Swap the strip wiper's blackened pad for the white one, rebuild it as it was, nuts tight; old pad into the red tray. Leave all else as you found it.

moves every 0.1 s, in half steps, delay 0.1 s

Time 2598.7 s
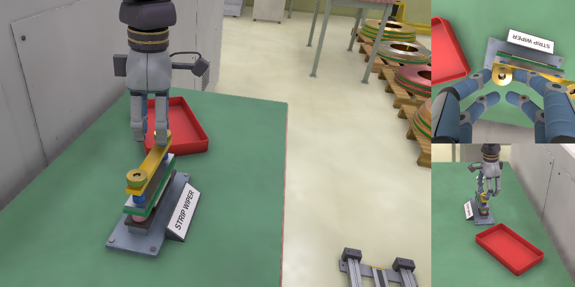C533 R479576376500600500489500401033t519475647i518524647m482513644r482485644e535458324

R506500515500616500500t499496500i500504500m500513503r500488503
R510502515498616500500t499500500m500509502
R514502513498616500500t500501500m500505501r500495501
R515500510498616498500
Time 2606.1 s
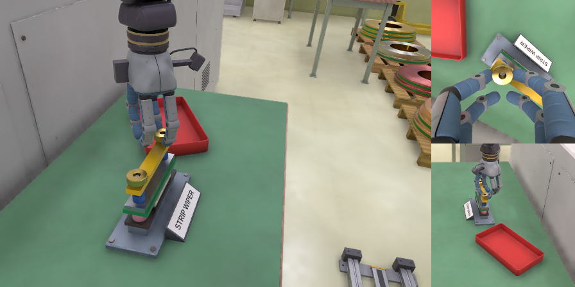C533 R479576373500600500552500415025t518479647i518520647m482512644r482487644e536457322

Ri502489496m500497499r500503499
Rt500510497i502488496m500496499r500504499
Rt500508497i501490497m500497499r500503499
R500500500500506500500t500503499i500497499m500501500r500499500
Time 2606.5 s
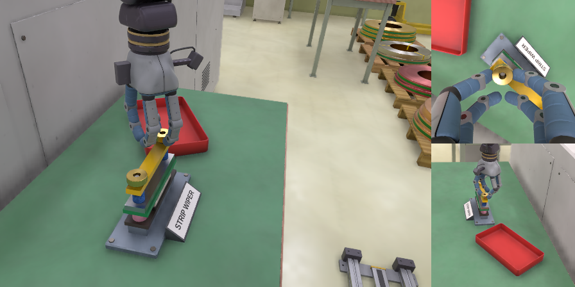C533 R480576373500600500558500418024t519480647i518520646m482509643r482490643e536457322

R500500502500514500500t500499500i500501500m500503501r500497501
R498500504500528500500
R497500506500544500500t500499500i500501500m500503501r500497501
R497500510500570500500i500501500m500503500r500497500
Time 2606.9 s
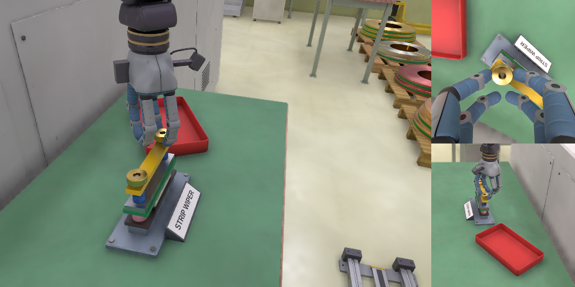C533 R479576374500600500542500409028t519478647i518522647m482511644r482488644e536457323

R498500514500592500500t500497500i500503500m500504500r500496500
R500500516498604500500t500494499i500507500m500511501r500490501
R502500516498606500500i500506500m500513502r500488502
R504500516500606500500t500497500m500512502r500489502
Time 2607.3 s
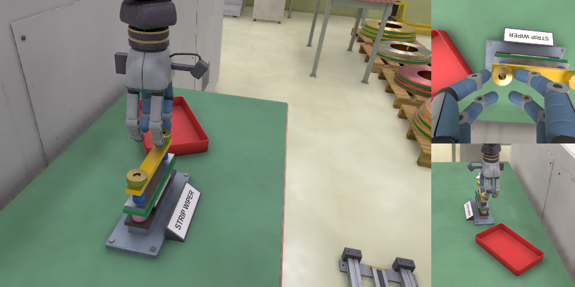C533 R479576377500600500475500403038t519472646i518527647m482520645r482480645e535458324

R508502513500606500500r500493502
R510500513498606500500m500504501r500496501
R513500511498606500500
R513500509500606498500
